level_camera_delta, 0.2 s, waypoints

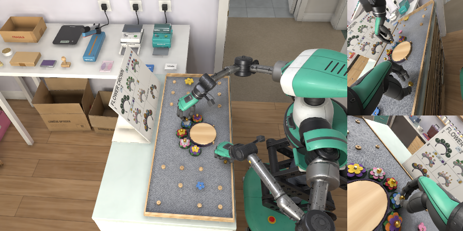R 12 1132 947, 0 100 0, -96 0 -26, 6, tips 15 36 124, 24 59 125, 6 55 125, -10 43 56, -22 42 51. L 178 1147 720, 0 100 0, 59 0 -81, 22, tips 15 -28 125, 23 -65 126, 6 -65 125, -10 -40 66, -21 -39 60. Base. Camera 1190, -3 76 65, 100 5 0

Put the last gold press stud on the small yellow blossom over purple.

R500502501500500500494t501508498i498494498m500498499r500500500l500500500 L501505500500501499501t500500500i500500500m500500500r500500500l500500500 B500500500
